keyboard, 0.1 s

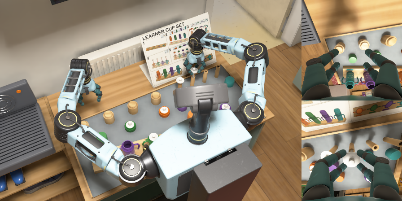R 193 1253 1113, 0 100 0, 96 0 29, 23, tips 19 -20 130, 19 19 131, -19 20 130, -19 -20 131. L -319 1191 889, 0 100 0, 96 0 28, 60, tips 19 38 131, 19 -38 131, -19 -38 131, -19 38 131. Base. Camera 1403, -2 81 59, 100 3 0

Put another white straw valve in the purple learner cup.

R> a3 r19 s4 x14 L> x1
